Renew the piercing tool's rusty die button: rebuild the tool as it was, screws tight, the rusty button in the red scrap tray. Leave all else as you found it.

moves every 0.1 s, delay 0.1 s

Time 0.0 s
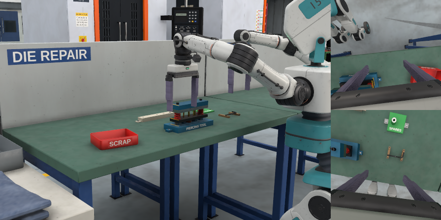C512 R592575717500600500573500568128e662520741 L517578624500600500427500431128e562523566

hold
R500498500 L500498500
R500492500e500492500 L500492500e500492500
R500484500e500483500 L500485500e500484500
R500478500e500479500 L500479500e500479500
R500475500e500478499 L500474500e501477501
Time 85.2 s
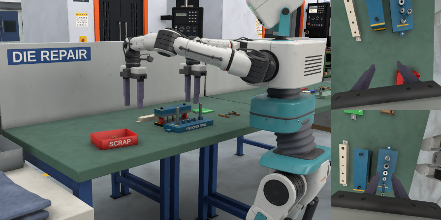C512 R533582685500600500566500425042e597523720 L466584660500600500566500425080e502512594

R527492523500473500500 L529502528
R527496523500461500500 L534502533e507495522
R526496523500452499500 L537502536e509495526
R525496523500449499500 L539502537e510497527
R525496523500448499490 L539502537e511499529
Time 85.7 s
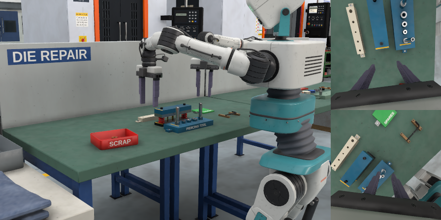C512 R548578698499600500598501482042e611523733 L484585677499600500566500425080e505510604

R525496522500448499500 L538502537e513500530
R525497522500448499500 L537502536e515501531
R525497522500448500500 L535502534e516503530
R524497521500448500500e529492511 L532502531e516504527
R523497520501447499500e527489509 L523501522e513502520
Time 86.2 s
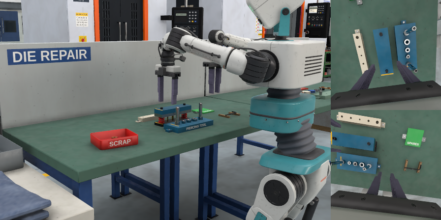C512 R562576710499600499568501573032e626525742 L505586697500600499566500425080e513510621

R521497519501449499500e524498508 L514501513e508501510
R520498517500457499500e522503507 L506501506e503501503
R519498516500467500500 Le501500501
R516498514500481500500
R511498511
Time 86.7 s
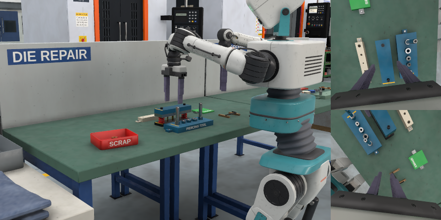C512 R573574720500600500496500600032e641523746 L511586702500600500566500425080e517511627

R506499506
hold
hold
hold
L500506500
L500514500
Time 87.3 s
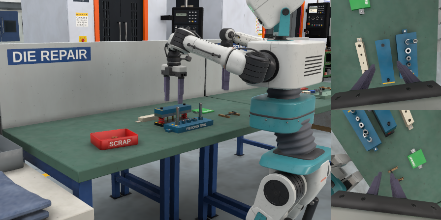C512 R576574722500600500494500600032e644524747 L511586702500600500566500425080e517511627

L499525500
L499533500
L500536500
L500534500e498516501
L500527500e500511502
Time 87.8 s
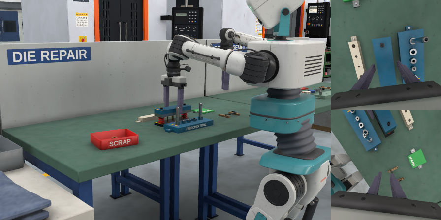C512 R576574722500600500494500600032e644524747 L510601702500600500566500425080e516519628

L500519500e501507503
L500513500
L500510500
L500506500
hold
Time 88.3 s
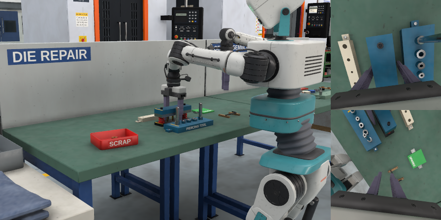C512 R576574722500600500494500600032e644524747 L510611702500600500566500425080e516523629

hold
L500500500500500499462
hold
L500500500500500500500
hold
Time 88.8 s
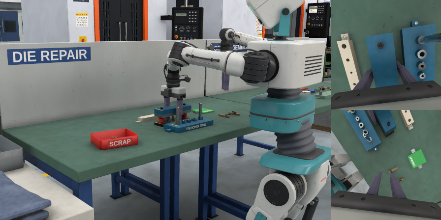C512 R576574722500600500494500600032e644524747 L510612702500600500566500425061e516524629

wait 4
L501497500
L501495500
L501493500
L501491500
L501489500
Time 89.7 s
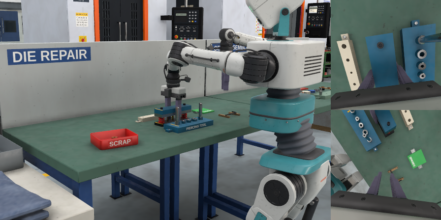C512 R575574722500600500494500600032e644524747 L510612702500600500566500425056e516524629

L500487500
L500484500
L500480501
L500470502
L500461502
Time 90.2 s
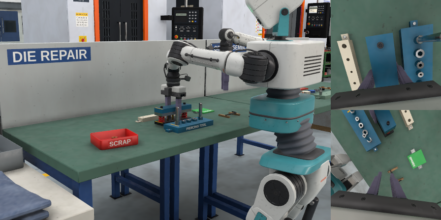C512 R575574722500600500494500600032e644524747 L510609701501600499566499425056e516523629

L500445501
L500442500e502474494
L502445500e503475495
L505454496e503478495
L508461492e500478489
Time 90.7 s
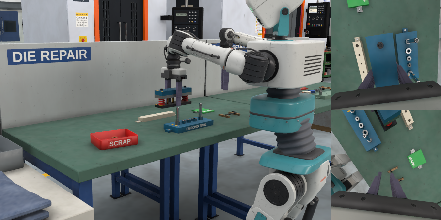C512 R575574722500600500494500600032e644523747 L511588701501600499566499425056e516513627

L513468486e497479484
L520476479e494480479
L524483474e493481475
L526487471e493483475
L525489471e494486477
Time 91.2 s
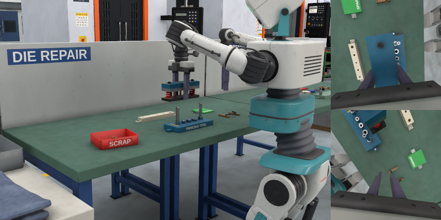C512 R575574722500600500494500600032e644524747 L520580690500600500566500425056e513504617

L522491477e496489482
L516493484e498493488
L508496492e500496495
L502498498e500499499
L500495501e501499501
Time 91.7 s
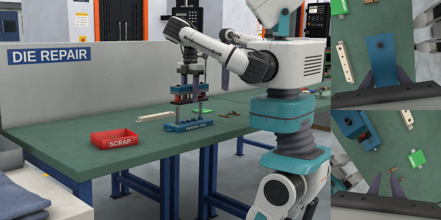C512 R575574722500600500494500600032e644524747 L528582680500600499566499425056e510501609

Le501497500
hold
hold
hold
hold
hold
